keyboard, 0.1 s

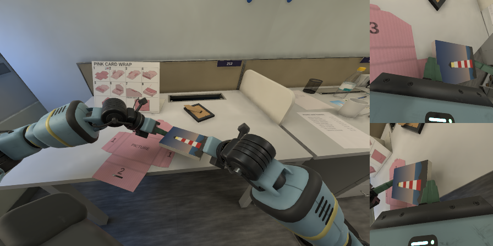R 86 357 299, -23 70 67, 88 45 -16, 0. L -88 359 389, 62 71 31, 72 -36 -60, 0. Base. Camera 1179, 0 61 79, 100 0 0

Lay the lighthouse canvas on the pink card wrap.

-
